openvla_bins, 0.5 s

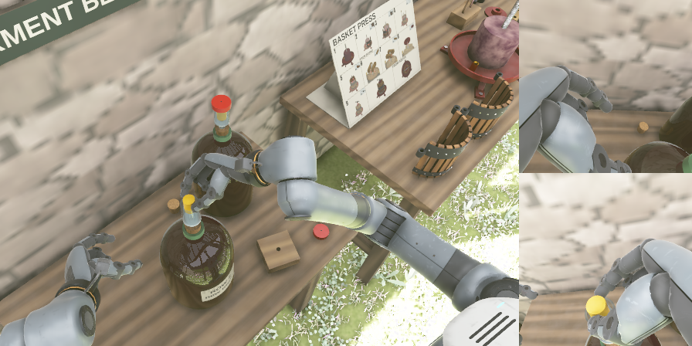R -125 48 820, -62 73 30, -49 -65 58, 9, tips 17 29 124, 25 65 125, 6 44 69, -13 41 62. L -262 152 813, 46 -3 89, 81 42 -41, 41, tips 16 -7 124, 27 -85 125, 6 -44 75, -13 -40 67. Camera 1104, 5 -57 -82

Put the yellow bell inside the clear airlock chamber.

139 113 120 128 128 128 83 128 115 128 129 141 128 128 128 131 128 127 131 128 128 128 128 128 128 107 128 128 128 128 128 128 128 128 128 128 128 128
